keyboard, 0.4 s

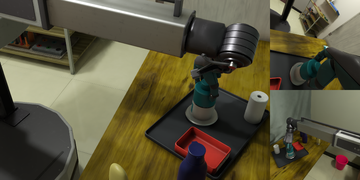R 190 543 649, 15 99 4, -27 1 96, 54, tips 15 12 122, 24 82 123, 6 82 123, -8 28 65, -17 31 57. Base. Camera 651, 0 65 76, 100 0 0

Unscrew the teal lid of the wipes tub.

> f1 q14 x15
